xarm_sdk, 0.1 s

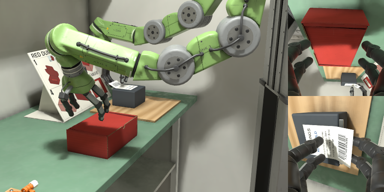R 471 -472 106, -32 13 -94, 87 -35 -34, 42, tips 18 -29 146, 18 29 146, -18 29 146, -18 -29 146. L 514 66 140, -18 -39 -90, 93 -38 -2, 90, tips 18 53 147, 18 -53 147, -18 -53 146, -18 53 147. Base. Camera 321 1144 489, 2 -96 -27, -100 -2 1
right.set_servo_cartesian([471.4, -472.0, 105.6, -160.0, -0.1, 67.9])
right.set_gripper_position(283)
right.move_thumb(18.4, -28.9, 146.2)
right.move_index(18.4, 29.0, 145.7)
right.move_middle(-18.4, 28.8, 145.6)
right.move_ring(-18.4, -28.8, 146.0)
left.set_servo_cartesian([513.9, 66.4, 139.5, -178.8, 25.4, 68.3])
left.set_gripper_position(604)
left.move_thumb(18.2, 52.8, 146.6)
left.move_index(18.4, -52.8, 146.5)
left.move_middle(-18.4, -52.9, 146.4)
left.move_ring(-18.4, 52.7, 146.6)
base.move(0.0, 0.0, 0.0)

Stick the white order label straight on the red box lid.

right.set_servo_cartesian([471.7, -472.5, 110.1, -160.0, -0.1, 67.9])
right.set_gripper_position(257)
right.move_thumb(18.4, -26.8, 146.7)
right.move_index(18.4, 26.0, 145.7)
right.move_middle(-18.4, 26.8, 145.6)
right.move_ring(-18.4, -25.8, 146.0)
left.set_gripper_position(605)
left.move_thumb(18.2, 52.3, 146.8)
left.move_index(18.4, -52.3, 146.8)
left.move_middle(-18.4, -52.3, 146.7)
left.move_ring(-18.4, 52.3, 146.7)
base.move(0.0, 0.1, 0.0)
